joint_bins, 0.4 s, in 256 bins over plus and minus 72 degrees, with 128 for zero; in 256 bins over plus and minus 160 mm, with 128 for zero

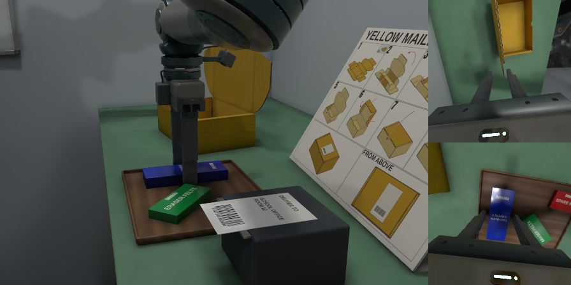R joints 51 35 -84 113 55 -87 94, 465 -136 24, -1 0 -100, -29 -96 0, 76. L joints 77 21 -67 58 71 -102 -66, 758 215 247, -7 1 -100, -99 15 7, 39. Torso joints 836. Base. Camera 118 -777 290, 52 81 -29, 84 -54 -1

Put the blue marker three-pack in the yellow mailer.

127 128 128 128 127 129 128 152 128 128 128 128 128 128 128 79 128 128 128 128
